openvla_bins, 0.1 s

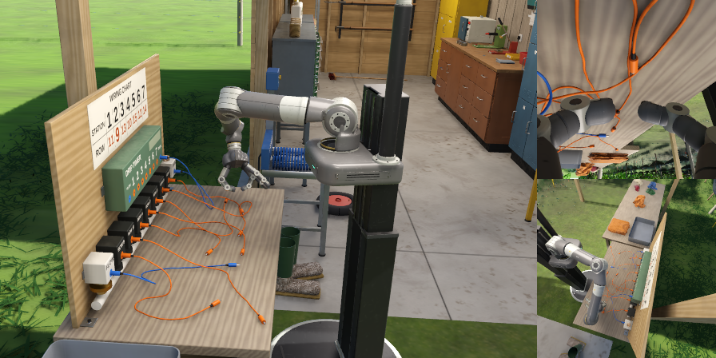R -129 49 2281, 10 98 -15, 98 -8 16, 22, tips 0 -23 158, 30 125 157, 0 22 160, -30 125 157. Base. Camera 1005, 3 -93 -38

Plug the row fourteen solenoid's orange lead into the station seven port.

130 131 132 125 124 121 37 128 128 128 128 128 128 128 128 128 128 128 128 128 128 128
